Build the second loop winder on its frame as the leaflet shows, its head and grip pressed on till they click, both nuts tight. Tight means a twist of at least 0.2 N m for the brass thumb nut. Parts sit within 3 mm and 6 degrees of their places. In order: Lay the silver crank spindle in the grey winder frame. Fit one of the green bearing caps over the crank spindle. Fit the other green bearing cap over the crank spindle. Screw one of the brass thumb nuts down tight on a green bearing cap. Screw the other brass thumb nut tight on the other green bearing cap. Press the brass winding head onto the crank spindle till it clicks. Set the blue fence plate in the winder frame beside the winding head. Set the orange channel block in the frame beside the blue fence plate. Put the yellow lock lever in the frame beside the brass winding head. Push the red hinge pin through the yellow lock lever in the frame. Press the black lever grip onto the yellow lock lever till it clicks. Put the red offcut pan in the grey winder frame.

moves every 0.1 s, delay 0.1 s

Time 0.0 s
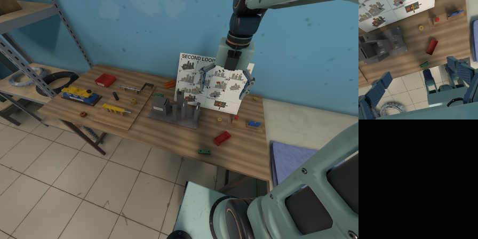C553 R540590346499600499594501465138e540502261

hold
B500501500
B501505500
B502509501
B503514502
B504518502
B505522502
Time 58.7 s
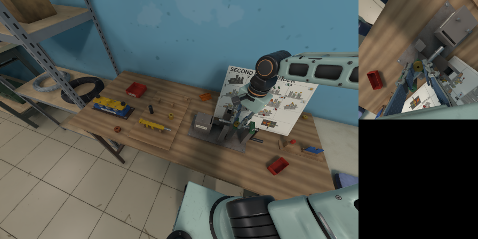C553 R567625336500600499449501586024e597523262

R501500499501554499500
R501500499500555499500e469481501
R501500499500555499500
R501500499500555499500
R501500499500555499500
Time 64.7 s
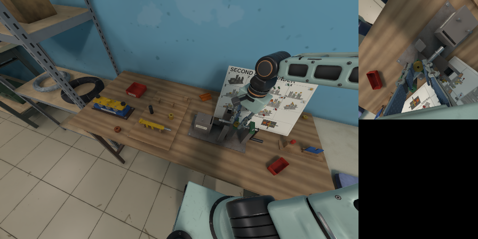C554 R567626336500600499449501586024e597523262

R501499499500555499500
R501499499500555499500e469482501
R501499499501555499500
R501499499501557499500
R501499499500556499500
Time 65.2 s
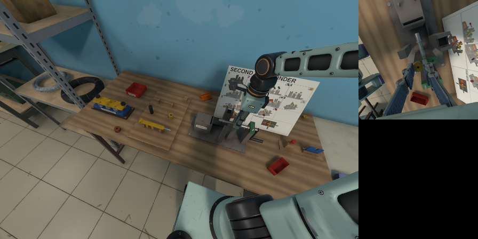C554 R567625336500600499549501587024e580512262

R501499498500556499500e474490503
R501500498500555499500
R501500498500556499500
R500500498500556499500
R500500498500556499500e484495501
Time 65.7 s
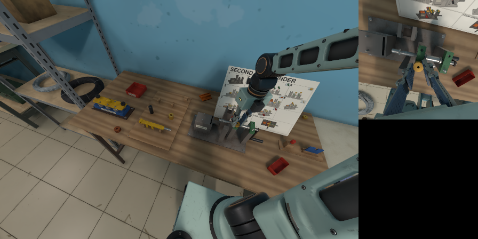C554 R567626337500600499600500502024e568507264

R500500498500556499500
R500500498500556499500
R500500498500556499500
R500500498500556499500
R500500498500555499500e493499500
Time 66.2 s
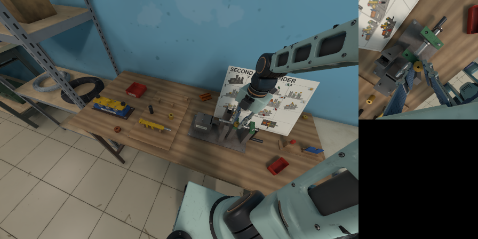C554 R567626337500600499551499414024e560505266

R500500498500556499500
R500500498500556499500
R499500498500555499500
R500500499501556499500
R500500499501555499500
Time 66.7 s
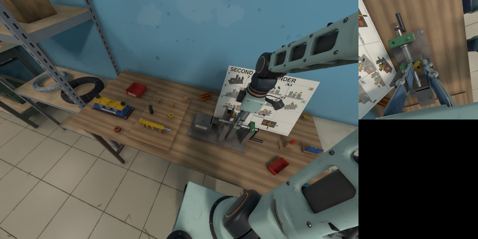C554 R567625336500600499450499413024e557505266

R500500499501555499500
R500500499501551499500
R500500499500531499500
R500500499500511499500
hold
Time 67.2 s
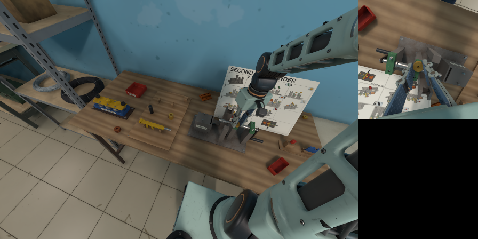C554 R567625336500600499401500484024e554505267

hold
R500500499500476499512e505500498
R500500499500453499500
R500500499499446499500
R499500501499444500500
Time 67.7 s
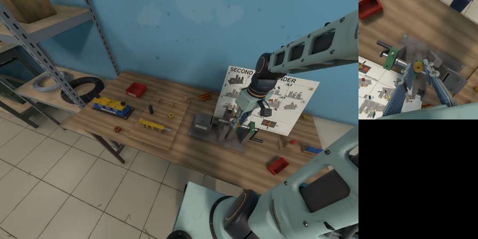C553 R567626336501600499411500454033e555505266

R500500501499445500500
R501500500500445500500
R500500500499444501500
R500499500499445501500e510501498
R500500501499445500500
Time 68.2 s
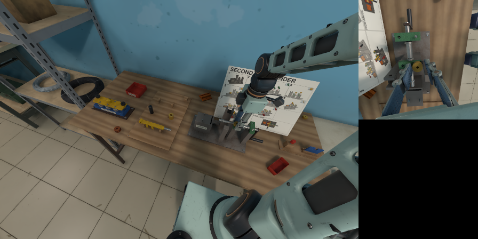C553 R567626336501600499496499400036e558505266

R500500500500446500500
R500500500499445500500
R500500500499445500500
R500500500499445501500e514503497
R500500500499445501500
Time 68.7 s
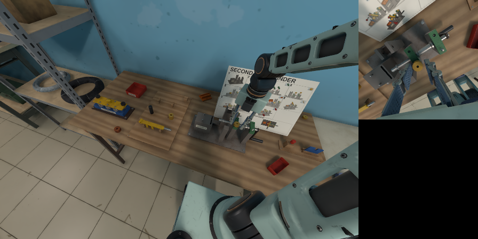C553 R567626336501600499584498446036e562506265

R501500500500445500500
R500500500500445500500e517505496
R499500500499445500500
R500500501499446500500
R500500501500445500500e526510497
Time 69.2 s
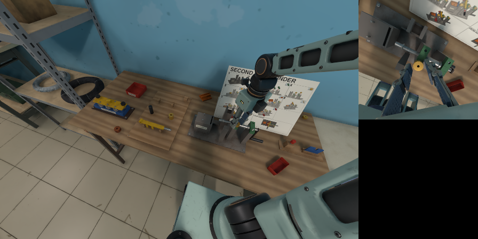C553 R567626336501600499589500546036e571508263

R500500500500445500500
R501500499499445500500
R500500500499452500464
R500500501500492500500
R500500500500534500500
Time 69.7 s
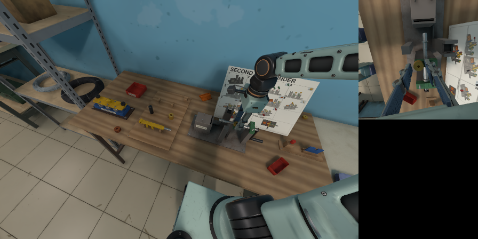C554 R567626336501600499507501600035e586515262

R499500499500552500500e474487502
R499500499501556500500
R499500499501556500500
R499500500500555500500
R500500500500554499500e480494504
